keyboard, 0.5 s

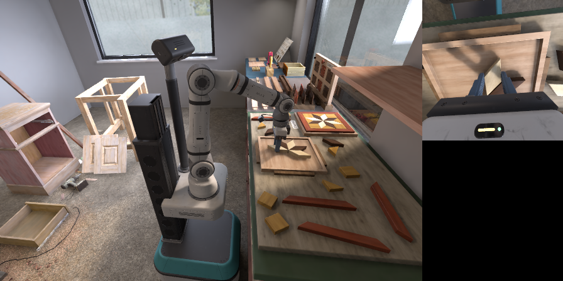R 288 572 813, -1 100 0, 14 0 99, 37. Base. Camera 630, -3 54 84, 100 5 0

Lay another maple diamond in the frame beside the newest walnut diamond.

> f2 z15
